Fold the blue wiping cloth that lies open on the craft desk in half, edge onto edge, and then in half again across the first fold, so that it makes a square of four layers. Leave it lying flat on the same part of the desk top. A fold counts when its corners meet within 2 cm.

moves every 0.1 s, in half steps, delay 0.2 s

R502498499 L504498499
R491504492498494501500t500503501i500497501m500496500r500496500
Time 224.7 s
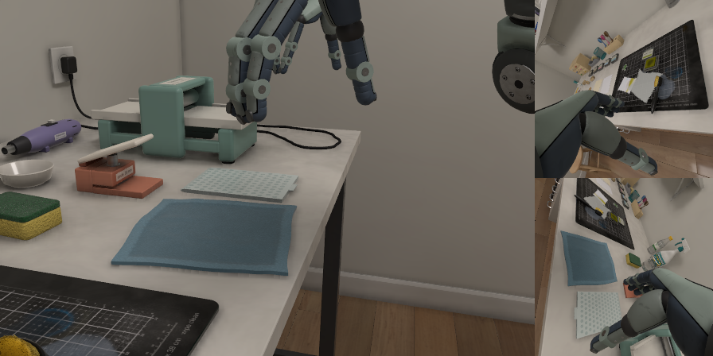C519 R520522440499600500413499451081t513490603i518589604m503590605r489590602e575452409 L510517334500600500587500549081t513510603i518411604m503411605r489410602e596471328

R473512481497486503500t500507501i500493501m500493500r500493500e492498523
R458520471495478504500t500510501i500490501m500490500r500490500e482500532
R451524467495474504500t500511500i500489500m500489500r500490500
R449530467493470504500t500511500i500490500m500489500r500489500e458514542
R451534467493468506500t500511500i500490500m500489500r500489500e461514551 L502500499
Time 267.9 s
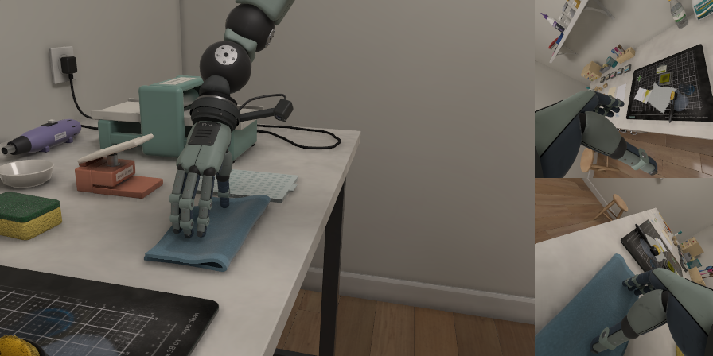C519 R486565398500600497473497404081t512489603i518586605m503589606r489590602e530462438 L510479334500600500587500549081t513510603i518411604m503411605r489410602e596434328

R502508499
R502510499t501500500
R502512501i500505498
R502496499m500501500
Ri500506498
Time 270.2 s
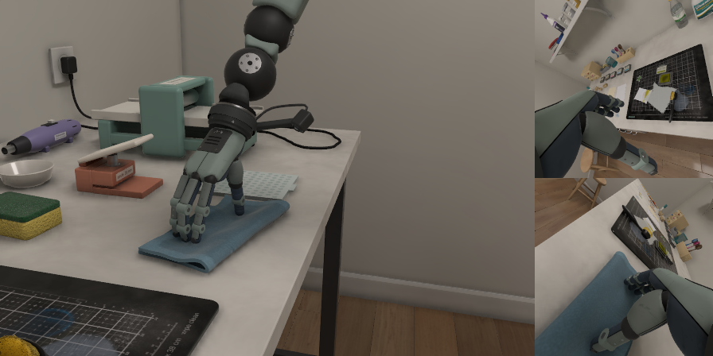C519 R488566397499600498448498415081t513489603i518589604m503590605r489590602e531460438 L510479334500600500587500549081t513510603i518411604m503411605r489410602e596434328

Rm500499501
Rt500502501
Rt500502501i500499500m500498501
Rt500503501i500497501
Rt499503500i500496501
Rt499503500i500495501
Rt499503500i500495501
Ri500495501
Rt500501500i500495502
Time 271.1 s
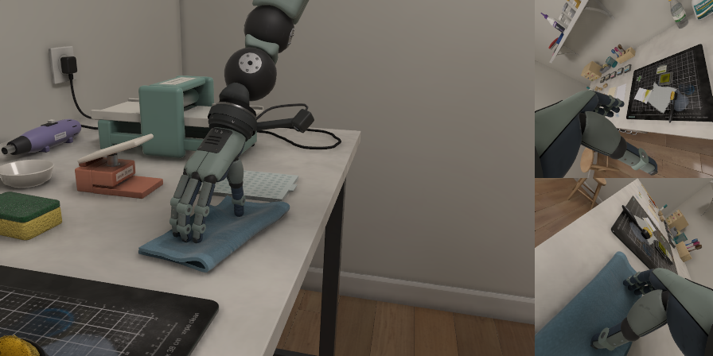C519 R488566397499600498448498415081t513493603i517584605m503590605r489590602e531460438 L510479334500600500587500549081t513510603i518411604m503411605r489410602e596434328

R502500501i500494502
hold
Ri500495501m500499500
hold
hold
Rm500501500
Ri500498500
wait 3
Rm500501500
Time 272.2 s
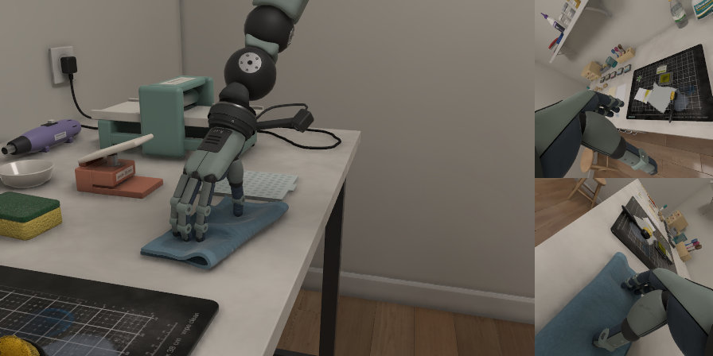C519 R488566397499600498448498415078t513494603i517581606m504589605r489590602e531460438 L510479334500600500587500549081t513510603i518411604m503411605r489410602e596434328

R504500499500506500500
R507500496500522500500m499502500
R511500495500534500500
R511500495500540500500
R511500495501542502500m499501499
R513500496501542502500t501500500
R513500496502540499500
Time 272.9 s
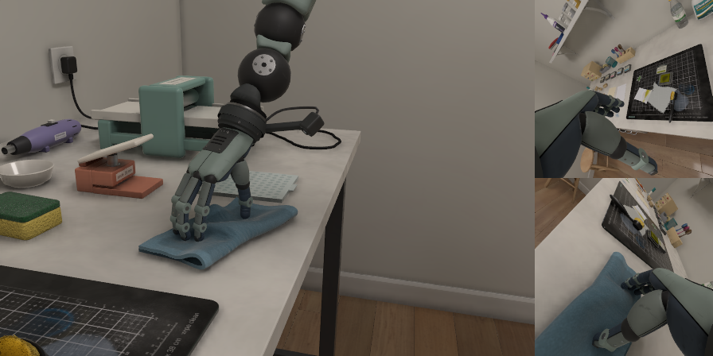C519 R489566396499600497429497429079t513494603i517580606m503590606r489590602e531457437 L510479334500600500587500549081t513510603i518411604m503411605r489410602e596434328

R513500496502542499500i500497501
R513500496500542500500
R513500496500542500500
R513500496502542499500
R513500496502542501500i501498500
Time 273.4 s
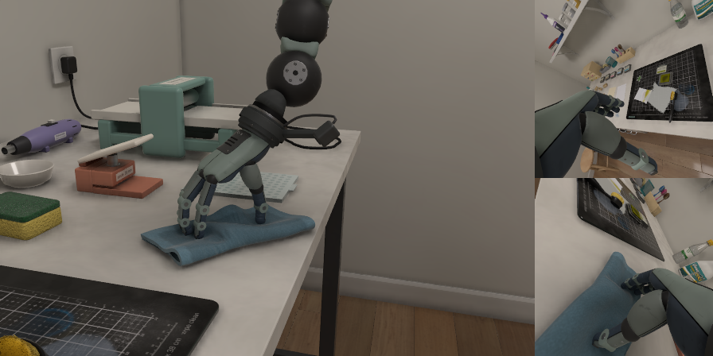C519 R492566395498600498409497460078t513494603i517580607m503590605r489590602e531455431 L510479334500600500587500549081t513510603i518411604m503411605r489410602e596434328

R513498496501542502500i501499500
R513498494500542500500t502500500m500500501
R513500494500542500500i500501500
R513500494502540499500
R513500496502540499500
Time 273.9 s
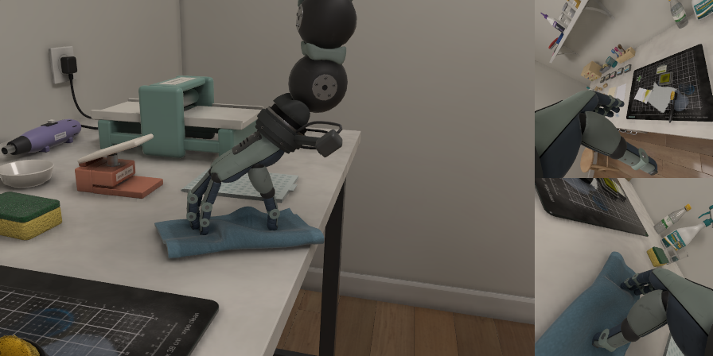C519 R494566394497600499400497496078t513494603i518580606m503590605r489590602e531455419 L510479334500600500587500549081t513510603i518411604m503411605r489410602e596434328

R512498497500542500500i499499500
R510498497501534502500i499499500
R508498498501518502500t500501500i499500500
R504500499m500499500
hold
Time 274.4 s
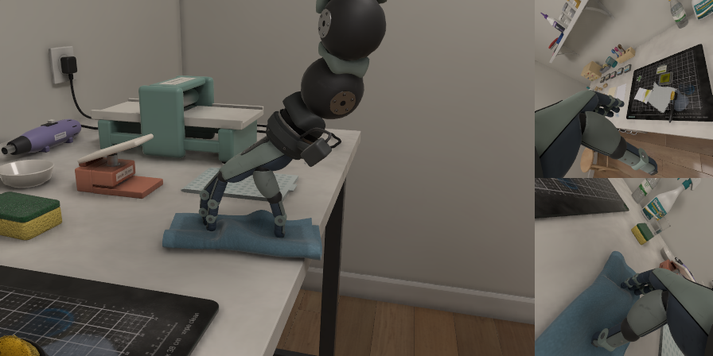C519 R497566393497600500404497528079t514494603i517581606m503590606r489590602e531457409 L510479334500600500587500549081t513510603i518411604m503411605r489410602e596434328

hold
Rt499500501
Rt499500500i500501499
hold
Rt499500499
Rt499500500
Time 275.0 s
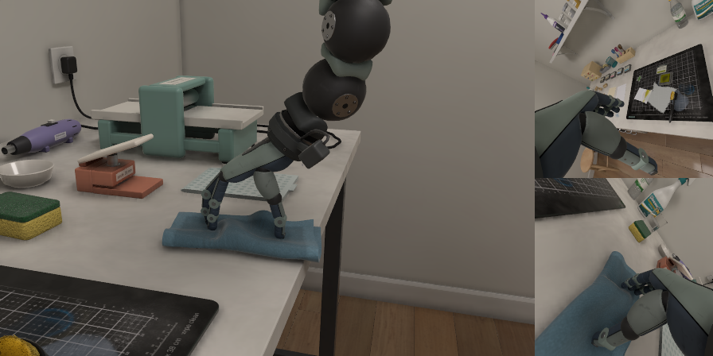C519 R497566393497600500404497529079t514494604i517581606m503590605r489590602e531457409 L510479334500600500587500549081t513510603i518411604m503411605r489410602e596434328

Rt499500500i500499501
Ri500498501m501499499
hold
hold
hold
hold
Rm500500501
Rm500501501
hold
hold
hold
Rt501500500
hold
Rm499500500
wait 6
R504498499
Ri500499500
R502496499i501500500m500499500
R502494499t499500500i500501500m501500500e498502507
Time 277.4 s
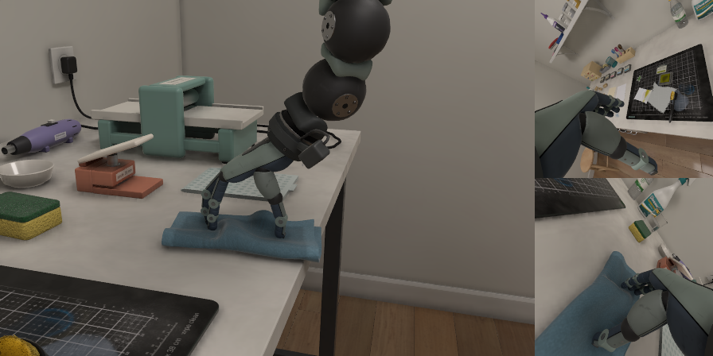C519 R497566393497600500404497529079t514494603i517581606m503590605r489590602e531457409 L510479334500600500587500549081t513510603i518411604m503411605r489410602e596434328

R502488499i500501500
R504482499t499507503i500499500m500498500r500497500
R511474495t500511502i500496500m500495500r500494500
R521470492t500513501i500494499m500491500r500491500
R530474489502500501500i500492499m500490500r500490500
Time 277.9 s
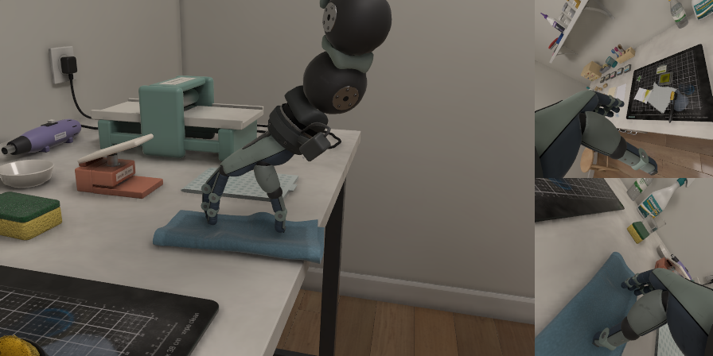C519 R497563393497600500404497529072t513499605i518580606m503588605r489587602e532455411 L510479334500600500587500549081t513510603i518411604m503411605r489410602e596434328

R536480487t500507499i500491499m500489500r500489500
R540486486t500503500i500495500m500489500r500489500
R542488486501500502500t500505500i500495500m500489500r500489500
R542492486i500498500m500501500r500494500
R542496486501498502500t500511499i500494500m500501500r500496500
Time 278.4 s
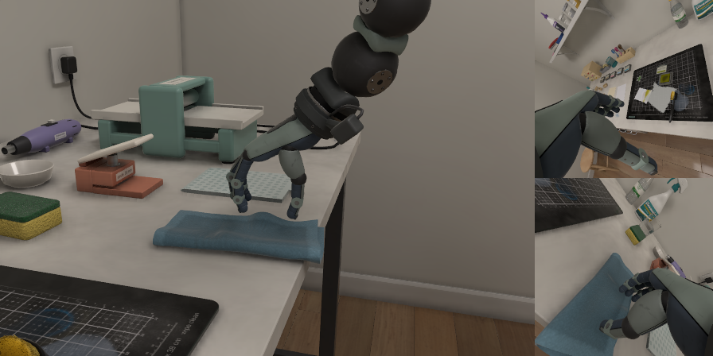C519 R506558390496600501404496529048t513510605i517569605m504571605r489571602e535451406 L510479334500600500587500549081t513510603i518411604m503411605r489410602e596434328

R542500486t500500499i500498500m500497500
R542502486501500502500t500499500m500495500
R538506487m500495500
R533510490502500501500m500497500
R521508494
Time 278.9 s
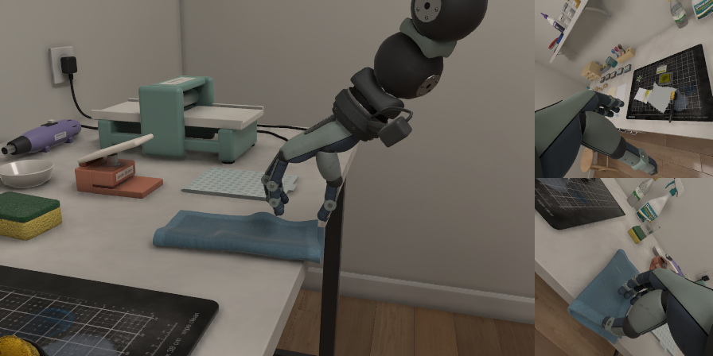C519 R516559387495600502404494528041t513513604i517566605m504568605r489567602e538452396 L510479334500600500587500549081t513510603i518411604m503411605r489410602e596434328

hold
hold
hold
hold
R502500499501500502500
R503502503502500508500
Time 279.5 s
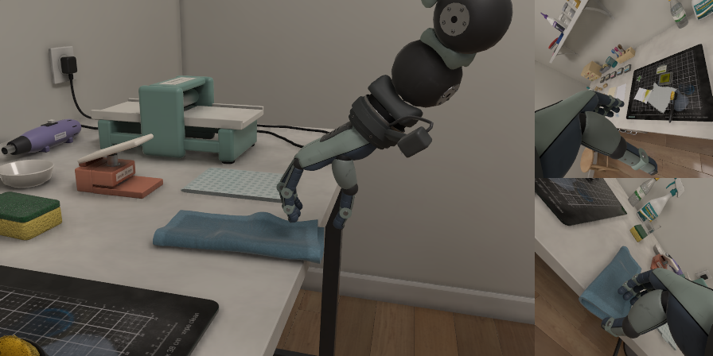C519 R518560386494600503404494528041t513513605i517566605m504566606r489567602e539453393 L510479334500600500587500549081t513510603i518411604m503411605r489410602e596434328

R506506505503500512500
R507508504504500513500
R506510505503498516500
R506510505505498515500
R505510503505500515500e523538450
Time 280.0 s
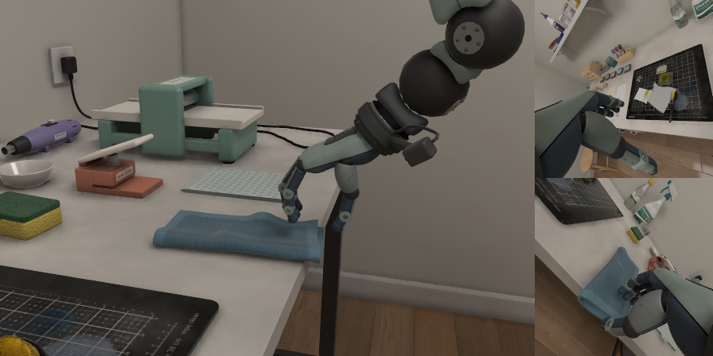C519 R519562387486599505405485528041t513513605i517566605m504566606r489567602e541459385 L510479334500600500587500549081t513510603i518411604m503411605r489410602e596434328

R505510503505500517500e529536443
R506510500505500517500e530542447
R504510501505500517500e525544457
R504512499503500516500e525548464
R504512501503500516500
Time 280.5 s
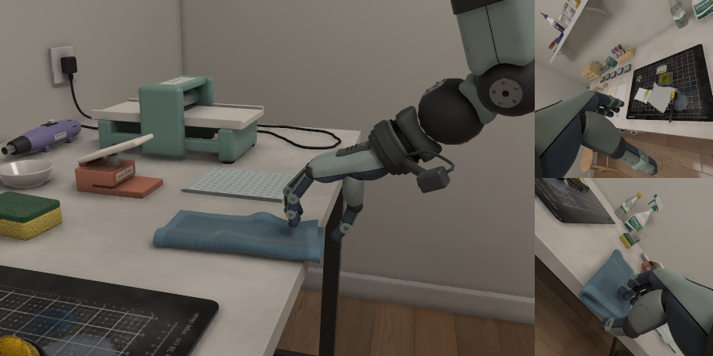C519 R519564388472596508408471527041t513513605i517566605m504566606r489567602e548469372 L510479334500600500587500549081t513510603i518411604m503411605r489410602e596434328

R504510501504500513500
R504508501
R502506499501500504500
R502504499
R502504501
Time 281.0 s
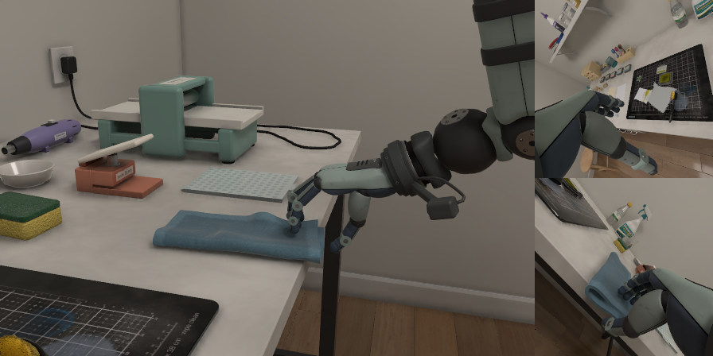C519 R519567388463592511412461526041t513513605i517566605m504566606r489567602e552477367 L510479334500600500587500549081t513510603i518411604m503411605r489410602e596434328

R502504501
R502504499
R502502499
R502502499
R502502501
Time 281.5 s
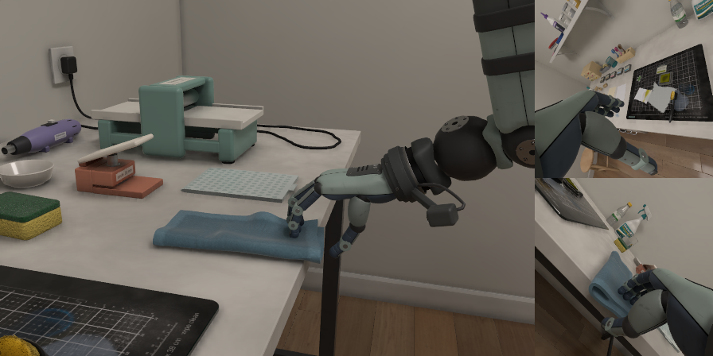C519 R519569388462592511412461526041t513513605i517566605m504566606r489567602e552479366 L510479334500600500587500549081t513510603i518411604m503411605r489410602e596434328

R502504501
hold
R502504499i500499500m500499500
R502504499
hold
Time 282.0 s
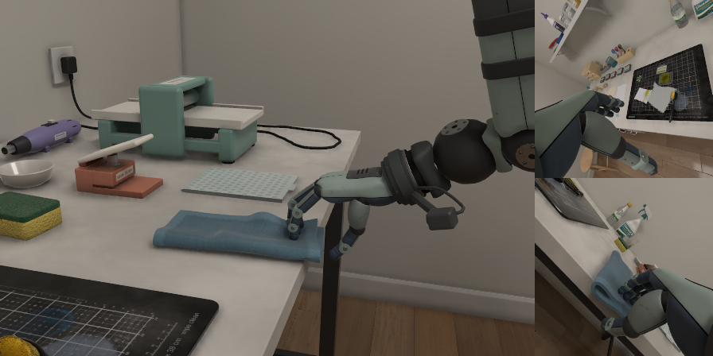C519 R519569388462592511412460526041t513513605i517566605m504566605r489567602e552480366 L510479334500600500587500549081t513510603i518411604m503411605r489410602e596434328

R502498499
hold
R502500501
hold
hold
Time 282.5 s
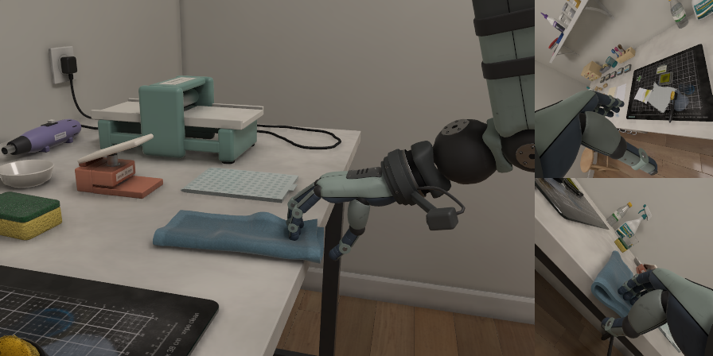C519 R519569388462592511412460526041t513513605i517566605m504566605r489567602e552479366 L510479334500600500587500549081t513510603i518411604m503411605r489410602e596434328

Rm499499499
Rt500502500i500497500m500497500r500498500
R500500500501500502500t500503500i500498500m500499500r500494500
R498500501501500504500t500501500i500499500r500497500
R496500501502500506500t500503500i500497500m500497500r500498500
R497498503502500506500t500505500i500495500m500495500r500496500
R497498503
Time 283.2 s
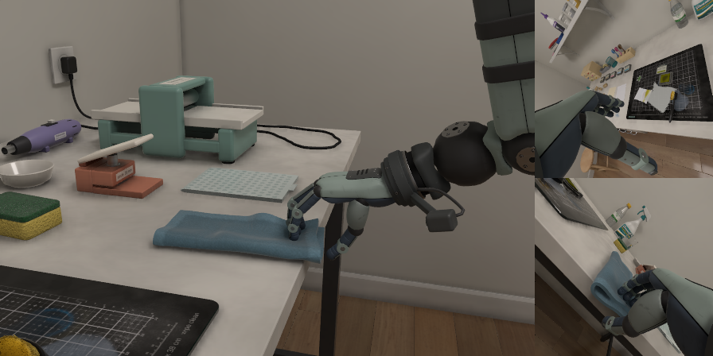C519 R518569388460591512413458525037t513515605i517564605m503564605r489563602e553481366 L510479334500600500587500549081t513510603i518411604m503411605r489410602e596434328

R495496504499500496500t500505500i500495500m500495500r500495500
R495494504495500485500t500505500i500495500m500495500r500496500
R495494504493500475500t500505499i500497500m500499500r500495500
R495494504491500469500t501512497i500493498m500497499r500495500
R493492504490500467500t501517494i500490497m500495498r500496500
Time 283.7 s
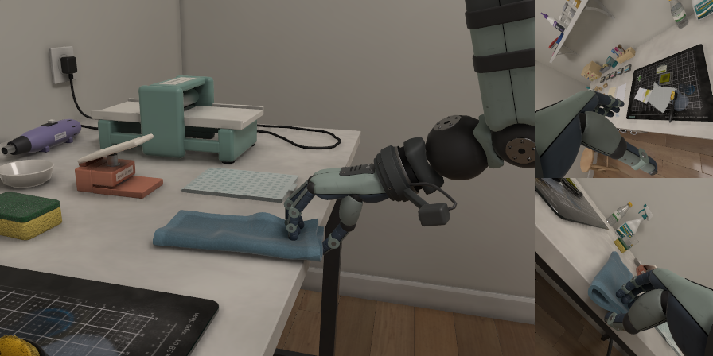C519 R517568389467594510410465526023t513522605i517557605m504558605r489557602e549474370 L510479333500600500587500549081t513510603i518411604m503411605r489410602e596434328

R493492504491500469500t501514496r500497500
R494494502493500475500r500498500
R496496501495500485500i500496499m500498500r500498500
R498498501498500492500t500505498i500495499m500497500r500498500
R500498500
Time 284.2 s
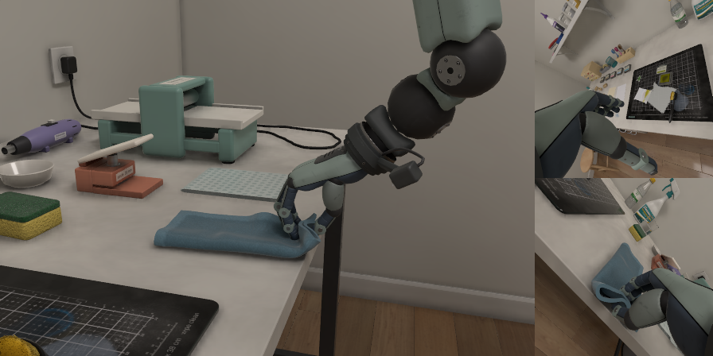C519 R515567389489599503404489527005t514535601i518551604m504553603r489552602e540459386 L510479334500600500587500549081t513510603i518411604m503411605r489410602e596434328

Rt500506498i500494499r500498500
Rm500498500
Rt500507498m500497500
Ri499494498r500498500
hold
R499488502498500492500t500506499i500495499
R493470504494502481500t500504499r500499500
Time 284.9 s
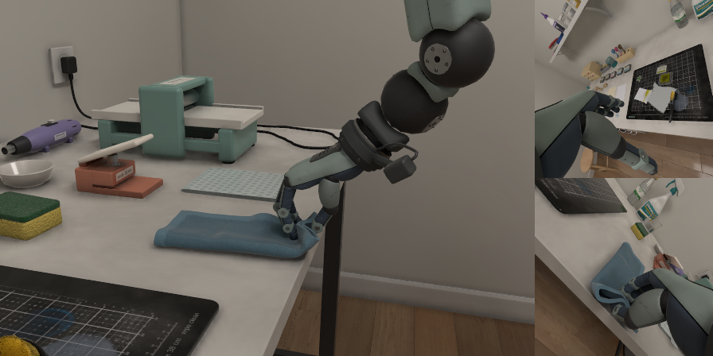C519 R515567389490599503404490527003t514535602i517550604m503551604r489548602e539459388 L510479334500600500587500549081t513510603i518411604m503411605r489410602e596434328

R487458506492502471500t500503499r500499500
R481454506490502465500r500498500
R478458504487500464500m500498500
R476464505487500462500t500504499i499496499
R469472507489500464500t500504499
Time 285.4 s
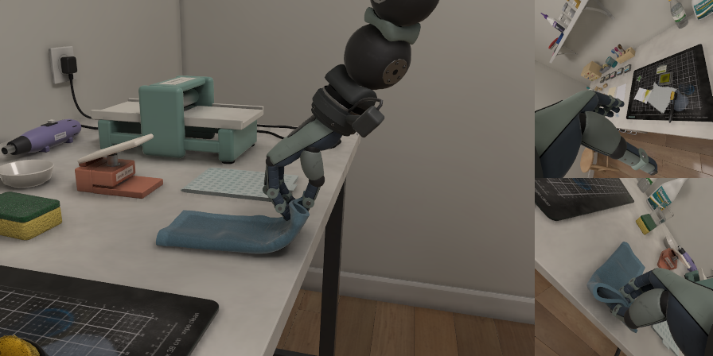C519 R512558390515599495405516528004t514533603i518549605m503550604r489546602e537445411 L510479334500600500587500549081t513510603i518411604m503411605r489410602e596434328

R457478509489500464500t500504499
R447488511490500467500
R440498516493500475500
R456502513496500487500
R481502506
